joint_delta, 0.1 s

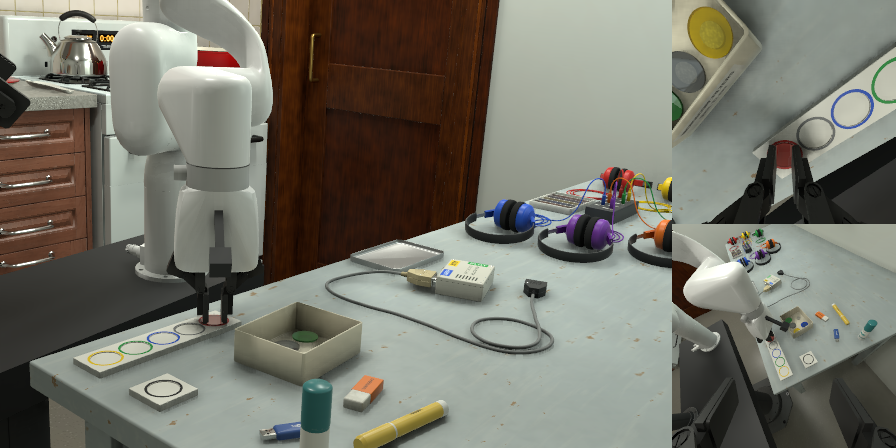R joints 9 -58 -11 153 41 66 -62, 337 -200 1110, 30 73 -61, 83 -52 -21, 89. L joints -10 -3 50 143 3 38 -11, 360 76 834, 0 0 -100, -75 -66 0, 16. Camera 930 -639 1187, -47 84 -26, 86 50 6

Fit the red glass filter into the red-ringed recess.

L501491498500511507491500
